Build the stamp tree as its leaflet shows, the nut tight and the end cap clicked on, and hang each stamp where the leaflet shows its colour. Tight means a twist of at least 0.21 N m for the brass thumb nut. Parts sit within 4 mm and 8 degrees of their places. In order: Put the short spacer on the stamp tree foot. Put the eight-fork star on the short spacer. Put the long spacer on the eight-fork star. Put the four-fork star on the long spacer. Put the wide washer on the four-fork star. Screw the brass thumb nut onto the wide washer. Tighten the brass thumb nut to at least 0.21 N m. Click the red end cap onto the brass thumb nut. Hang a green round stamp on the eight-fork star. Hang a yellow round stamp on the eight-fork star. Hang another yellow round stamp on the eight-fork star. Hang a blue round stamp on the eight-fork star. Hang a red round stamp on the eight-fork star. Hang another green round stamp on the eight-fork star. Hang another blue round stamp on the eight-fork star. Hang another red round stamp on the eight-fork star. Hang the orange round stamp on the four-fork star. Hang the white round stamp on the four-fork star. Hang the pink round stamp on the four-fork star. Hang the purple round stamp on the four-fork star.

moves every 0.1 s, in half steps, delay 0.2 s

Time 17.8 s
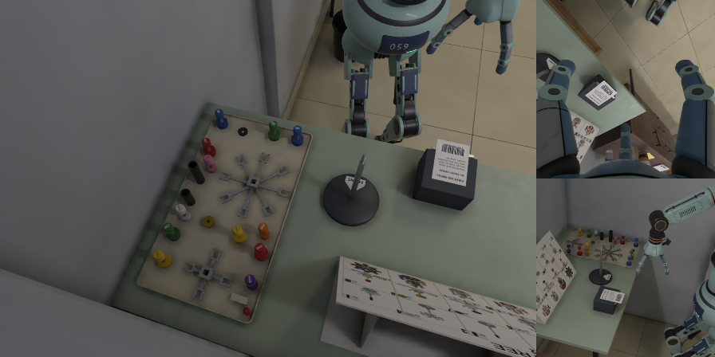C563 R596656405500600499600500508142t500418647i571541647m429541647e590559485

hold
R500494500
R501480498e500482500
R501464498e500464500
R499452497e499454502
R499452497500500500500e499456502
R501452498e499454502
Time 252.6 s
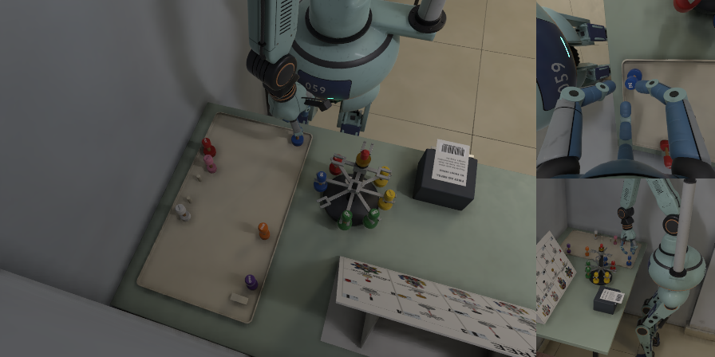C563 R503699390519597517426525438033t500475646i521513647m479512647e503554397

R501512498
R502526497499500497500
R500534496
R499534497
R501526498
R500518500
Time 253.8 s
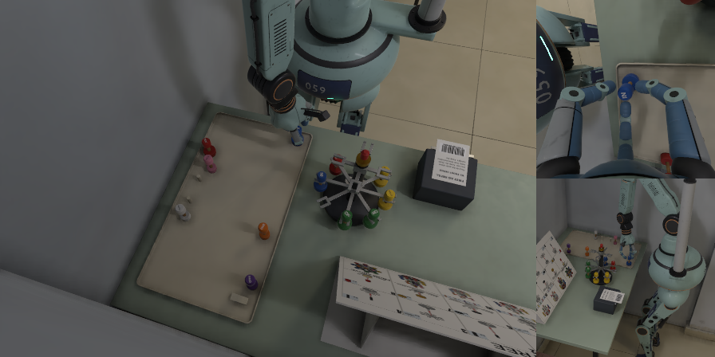C563 R503708389520597516426526438033t500475646i521513647m479512647e498561389

Rt500505500i495497499m505497499
Rt500505500i495497499m505497499
Rt500499500i495497500m501500500
Rt500503499i496497498m505497498
Rt500507496i492495495m509495495
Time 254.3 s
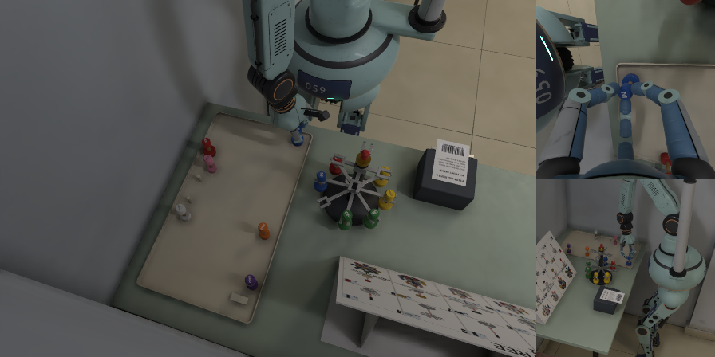C563 R503708389520597516426526438019t500482647i515509647m485509647e498561389

hold
hold
Rm508495496
hold
hold
R501484498
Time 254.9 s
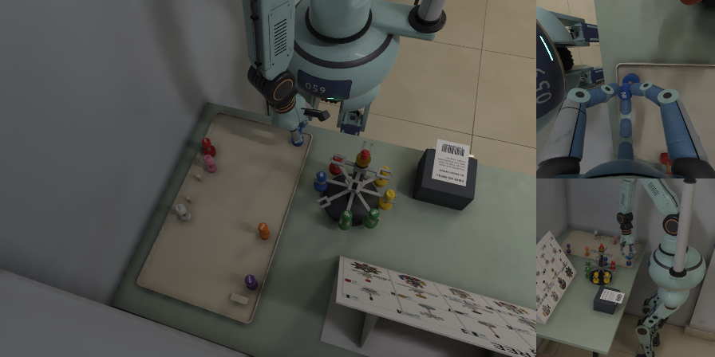C563 R503708389520597516426526438017t500482646i514508646m486508646e498561389

R501468491
R500462461499504502500
R497466426500510500500
R496474402500512500500
R495484392500512500500t500508497i491495495m509493495
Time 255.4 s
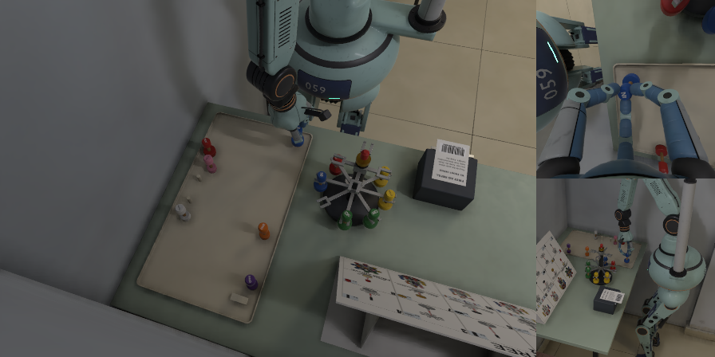C563 R503702384520597516425525439017t500482646i514508646m486508646e502557392

R495496392500512500500t500509496i489494494m510493494
R495502395500512500500m511492494
R507502395500514500500
R522498397500514500500
R536490405498512499500
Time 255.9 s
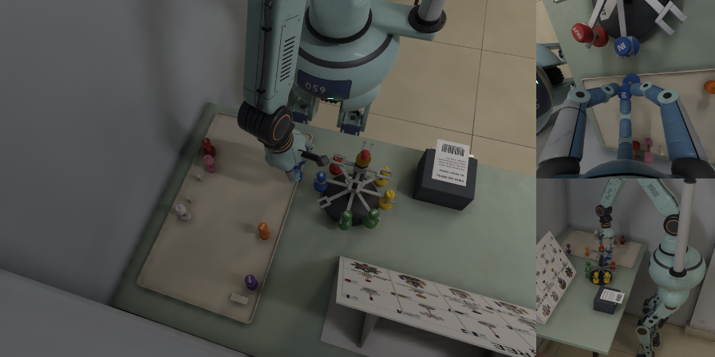C563 R502699354522597514418526449017t500482646i514508646m486508646e505561386

R543488416498512499500
R536500447
R523518481498504499500
R511516497
hold
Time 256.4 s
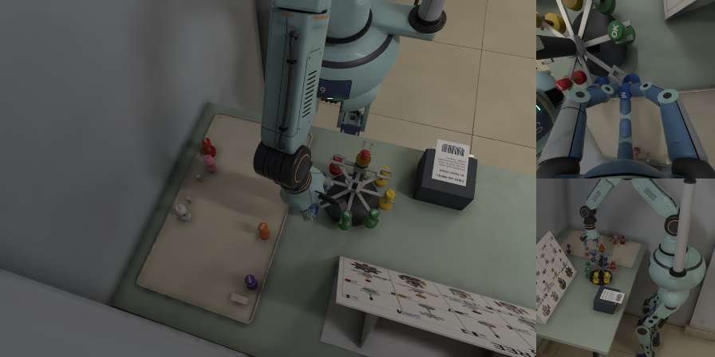C563 R510698334523597512414526457017t500482646i513508646m486508646e510568377

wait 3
R500500500
hold
hold
R502502501502500497500
R503504502501500494500
R509504505501500494500
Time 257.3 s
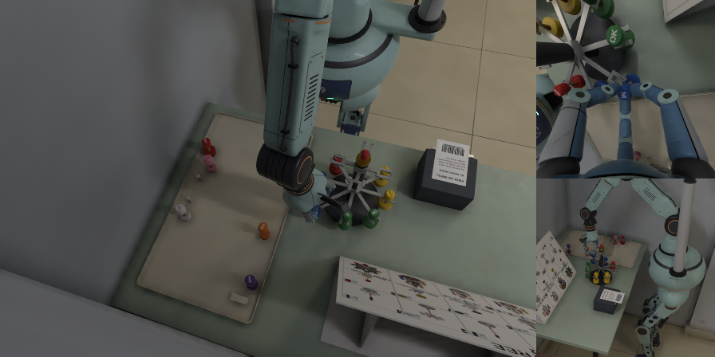C563 R511700334524597511414526457017t500482646i513508646m486508646e511569376

R515502509
R519502511
R519500511
R514500508
R510502506
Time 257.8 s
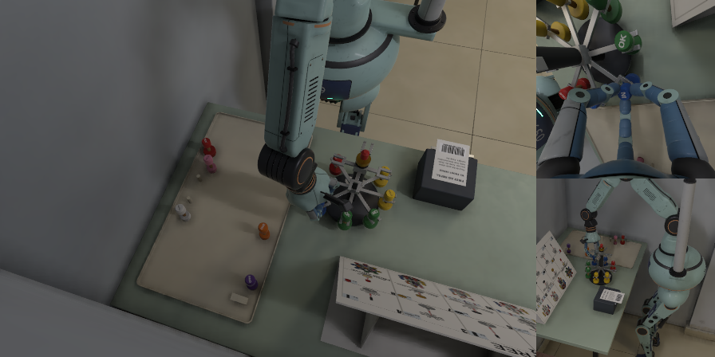C563 R514701335527595513415530457017t500482646i514508646m486508646e511569376

R506504501
R504504498
R502504497t500510496i491494495
R501504498
R500504500
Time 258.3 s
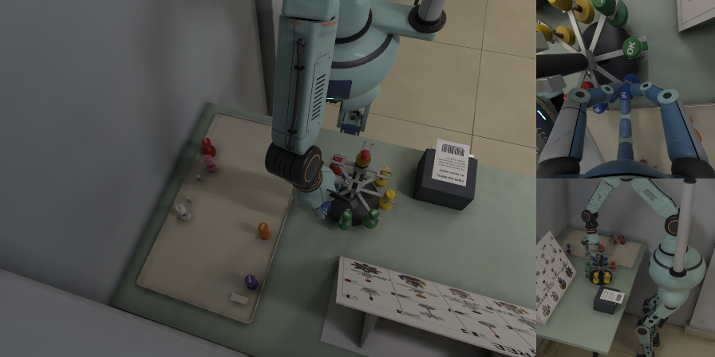C563 R517701336527595513415530457017t500482646i513508646m486508646e512569376

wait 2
Rt500505498i495497498m506496497
Rt500501500i499500500m501500500
Rt500498500i502501500m498501500
Rt500496500i503502500m497502500
hold
Ri502501500m498501500
Ri502501500m498501500
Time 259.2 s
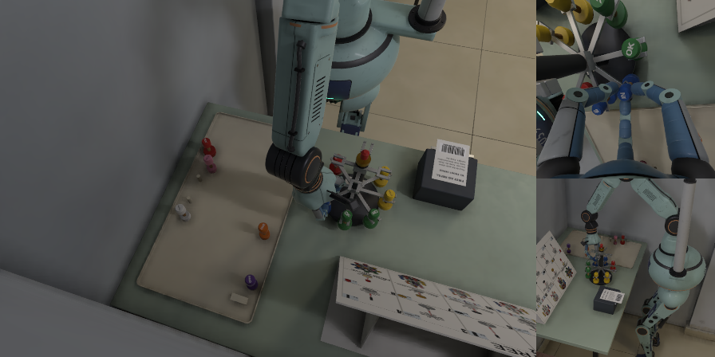C563 R517702336527595513415530457023t500479646i516509646m484509646e512569375

Ri502501500m498502500
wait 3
R497486498i501501500
R489468496
R464456486501500503500
R440456480501502503500t500498500i502501500m498501500
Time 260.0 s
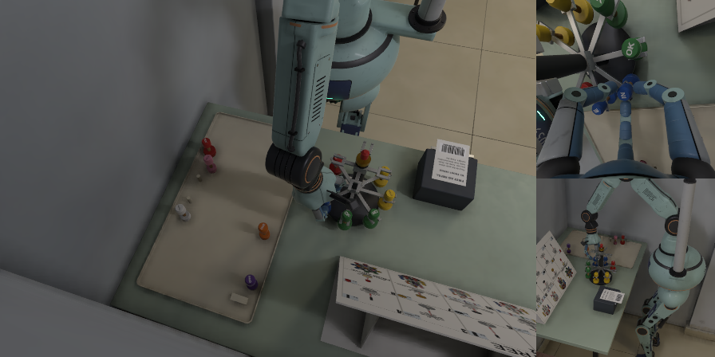C563 R517701336527595512415530457028t500478646i519511646m481511646e512569376

R423472508503508507500
R419494542504512512500
R420504560502514515500
R420508564501514517500
R420510564503514518500
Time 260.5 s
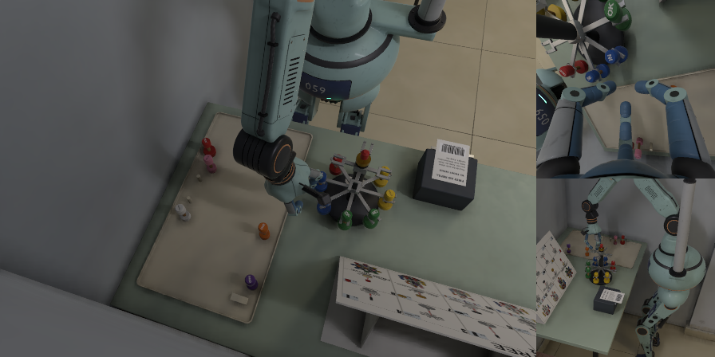C563 R501693338523596513411526462032t500476646i521512646m479512646e507565382

R419510561503516518500
R418508563501516517500
R416506562501516517500
R415504561501516517500
R419502559501514517500
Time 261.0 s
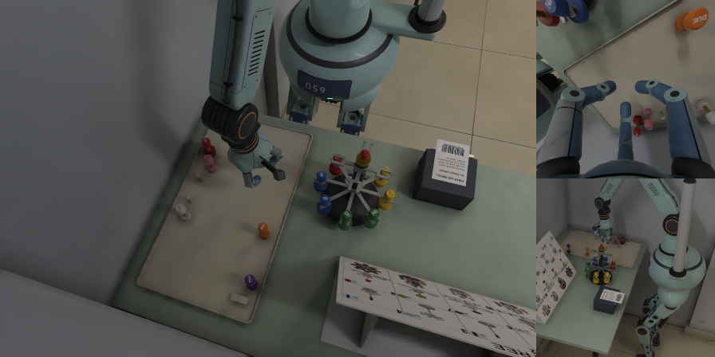C563 R478695356510599512404513476032t500476646i521512646m479512646e499561390

R416502562501516517500
R416504562500516519500
R419504561499514518500
R426504554500514516500
R448512537500510512500
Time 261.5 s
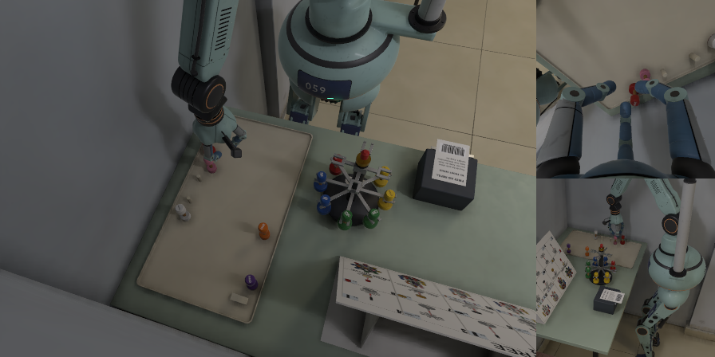C563 R455696373497599512400498491032t500476646i521512646m479512646e490559397

R474520520
R490516508501502503500
hold
hold
R501500498
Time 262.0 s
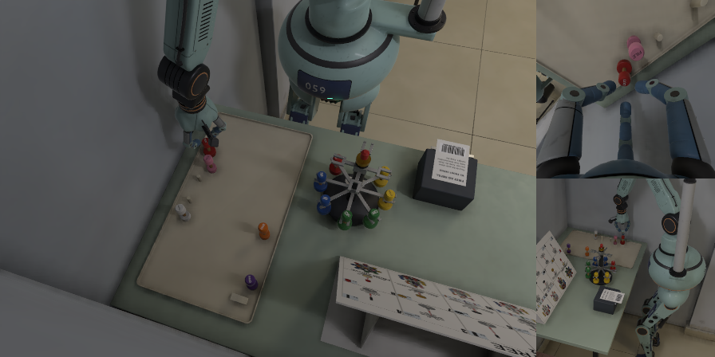C563 R443699382490599512400490499032t500476646i521512646m479512646e484561400

hold
hold
hold
R498514503
R498528508499500502500
R499536506
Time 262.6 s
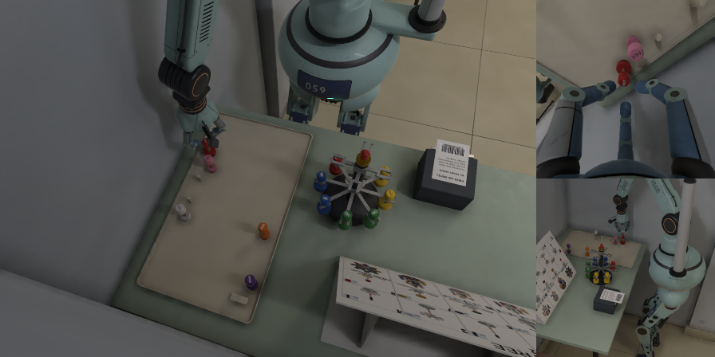C563 R443699382490599512401490499032t500476646i521512646m479512646e484561400

R499538502
R500532500
R500520500
R500508500
hold
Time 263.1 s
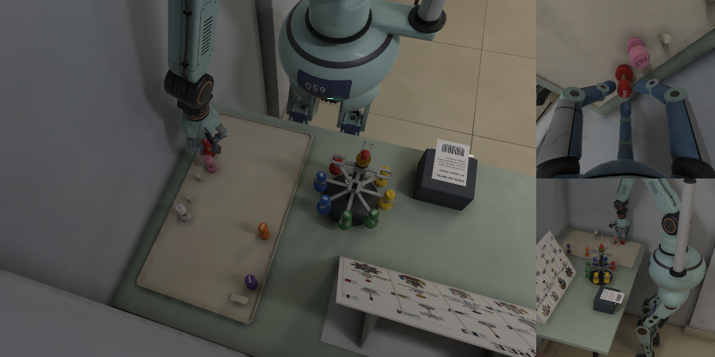C563 R443708383489599512401489499032t500476646i521512646m479512646e480567397

hold
Rt500505500i497498500m504498500
hold
Rt500505500i497498500m504498500
Rt500505500i497498500m504498500
Rt500505500i497498500m504498500
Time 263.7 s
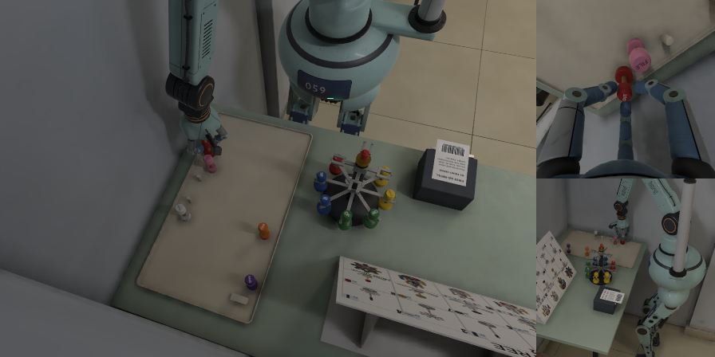C563 R443709383489599512401489499027t500479646i519511646m481511646e479567397

Rt500505500i497498500m504497500
Rt500501500i499500500m501499500
Rt500504498i495497498m506496497
R500502500t500508496i490494495m510493494
Rt500510495i488493494m512492493
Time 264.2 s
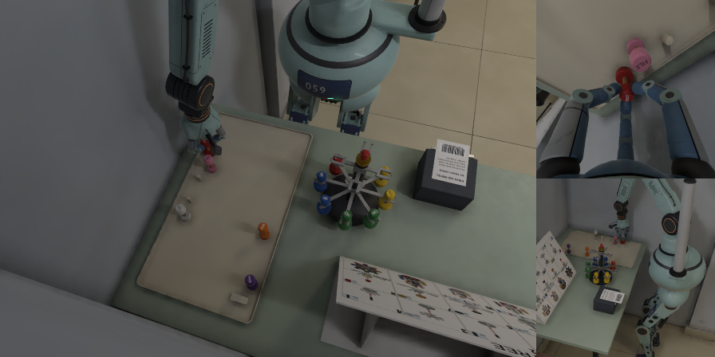C563 R443709383489599512401489499020t500483647i517510647m484510647e479567397

hold
Rm511493494
Ri489494494
hold
hold
R500484500
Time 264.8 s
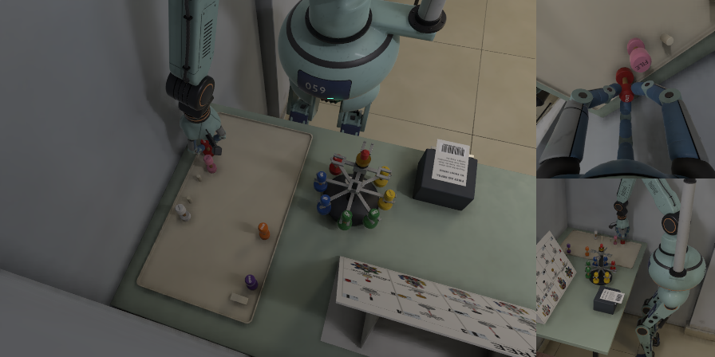C563 R443709383489599512401489499018t500485646i516509646m485509646e479568396

R503462499
R517436499498494499500
R533416499499486497500
R543408498501484498500
R551406496501482498500
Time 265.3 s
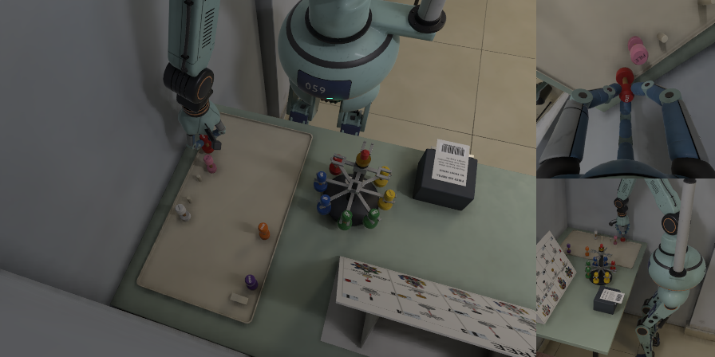C563 R444701383489599511401489497018t500485646i516509646m485509646e484562400

R566418495501480498500
R579432496499478497500
R591446496499478497500
R598458496501478498500
R605468495501478498500
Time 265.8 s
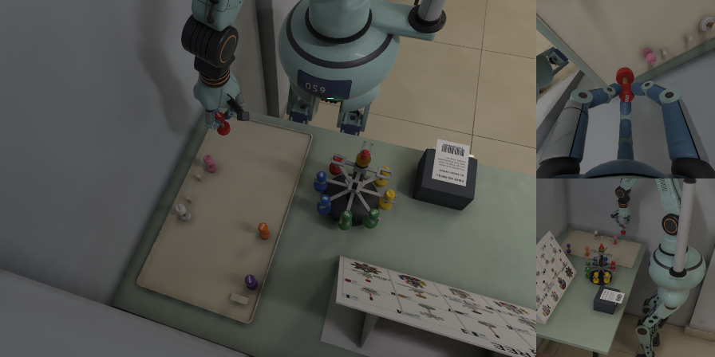C563 R460678381488599508403490479018t500485646i516509646m485509646e505545412

R605476495501480498500m512494494
R604482497499480497500
R605486495499480497500
R608488495501480498500
R608492495501480498500
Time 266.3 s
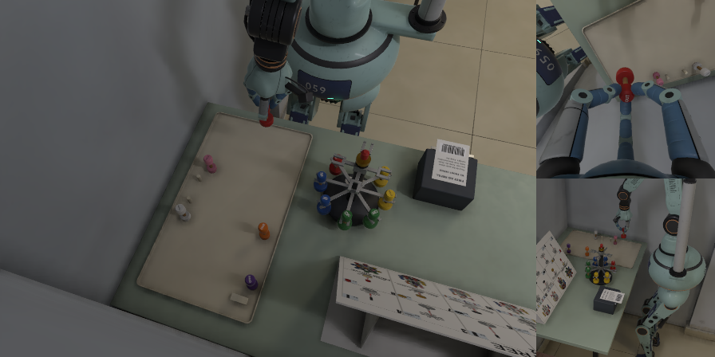C563 R488669379486599506409490460018t500485646i516509646m485509646e521539424

R607496496500480496500
R608496495500480496500
R608500495499480497500
R608504495501480498500
R609510493501478498500
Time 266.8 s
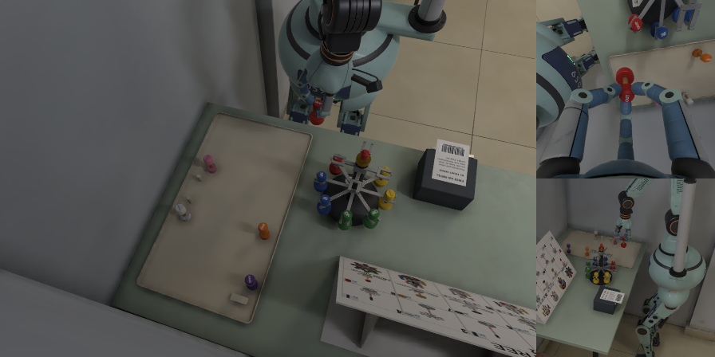C563 R518667377486599503418490444018t500485646i516509646m485509646e527537430

R607516492501474498500
R601532490501470498500
R585552490501470498500
R540576491499472497500
R493592491499476497500
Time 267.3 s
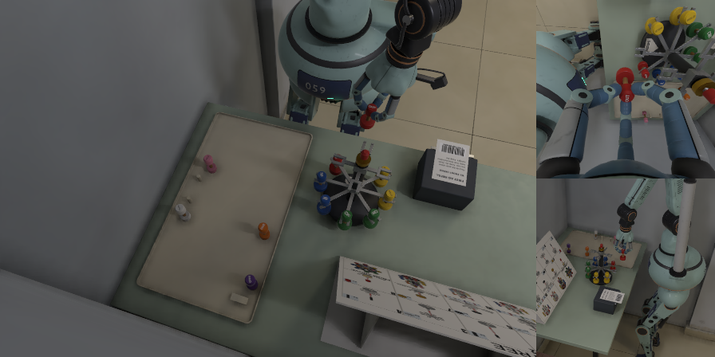C563 R546670375484599501433490426018t500485646i516509646m485509646e534539422

R467596492501478498500
R463592492500482500500
R473570491498490499500
R487546490
R495520492500498500500
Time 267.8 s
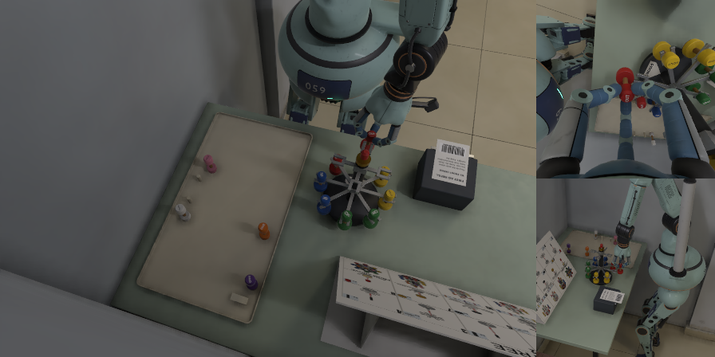C563 R546694372484599498451490413018t500485646i516509646m486509646e543549399

hold
hold
hold
hold
hold
hold
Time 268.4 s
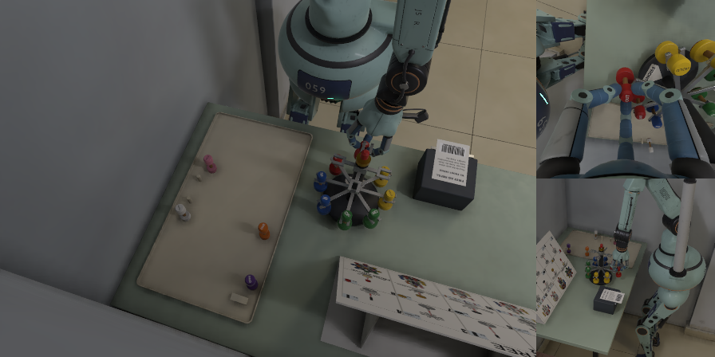C563 R544700371484599497453490412018t500485646i516509646m486509646e544553392

R503502495494500499500
R507504492490500497500
R503504488493500496500
R497502482
R493502480
R493502480
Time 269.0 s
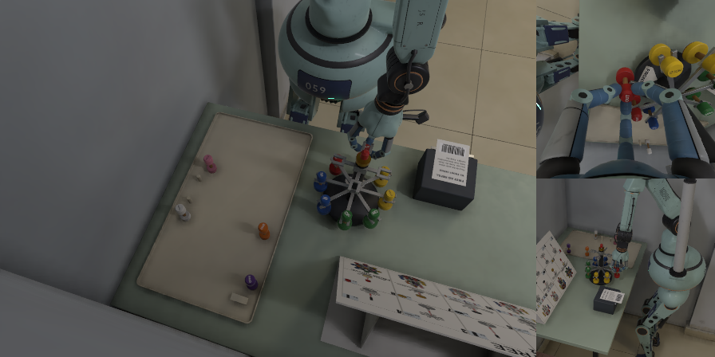C563 R545701369486599493453487413018t500485646i516509646m486509646e544554392

R496500484
R497500489
R498502496
R497504501
R497504501
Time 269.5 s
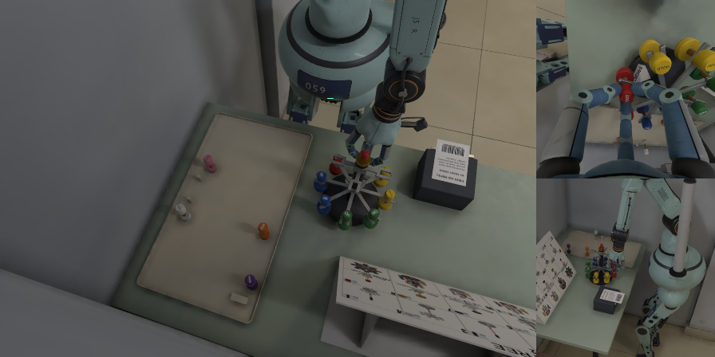C563 R544701365486599493453487413018t500485646i516509646m486509646e542555390

hold
R500502500
hold
hold
hold
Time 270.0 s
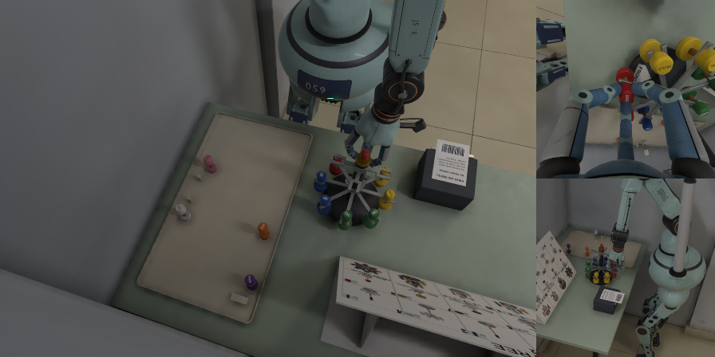C563 R543702365486599493452487413018t500485646i516509646m486509646e542555389

Rt500504498i494497497m506497497
Rt500501500i499500500m501500500
Rt500498500i502501500m498501500
Rt500496500i503502500m496502500
Ri503502500
Rt500497500i502501500m498501500
Rt500497500i499500500
Ri499500500m499500500
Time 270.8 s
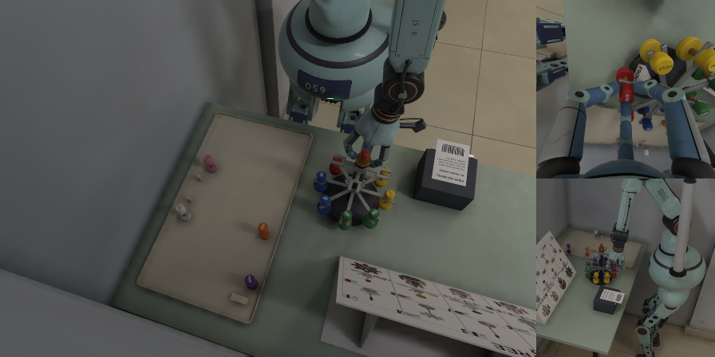C563 R543702365486599493453487413026t500480647i520511646m482511646e542555389

hold
Ri501500500
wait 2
R501486503
R503468511
R510452534
R517442550t500498500i502501500m498501500
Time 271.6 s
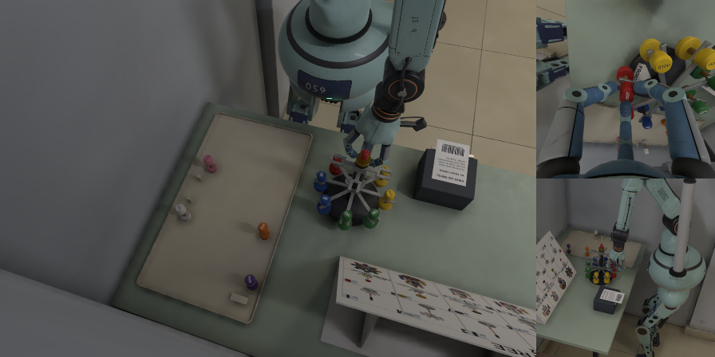C563 R543700365486599493453487413028t500478647i520511646m481511646e542555390

R526426527501502498500
R527418493502504497500t500498500
R514412473505506496500
R490414466505506496500
R455432471503506495500
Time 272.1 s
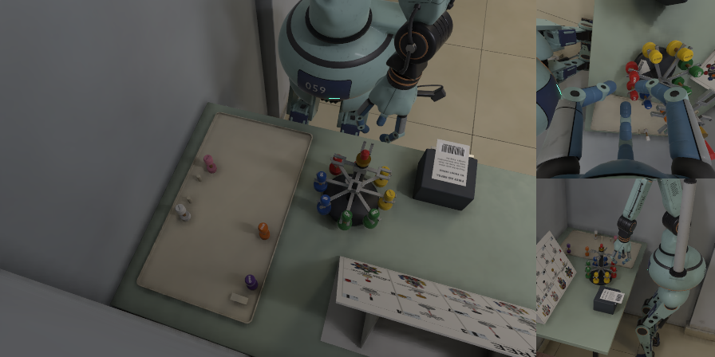C563 R549680370488599493451488414032t500476647i521512646m479512647e539543410

R424452476503506495500
R407468477502506497500
R402484477501506498500
R402500469501506498500
R406514463503506499500
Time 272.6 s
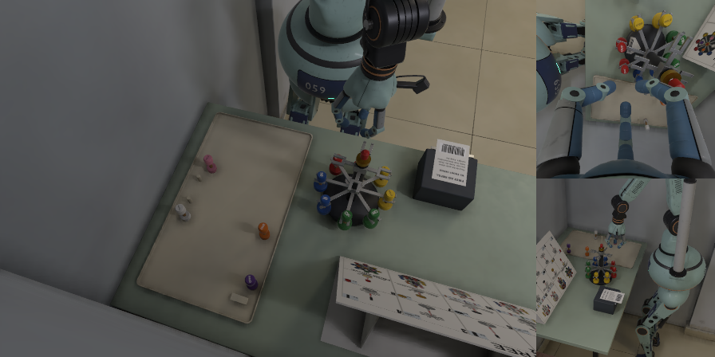C563 R532666363493600495446492416033t500476647i522512646m479512647e530538424

R412526452503506499500
R419536445501504498500
R425546439501504498500
R432552438501506498500
R438558435501506498500
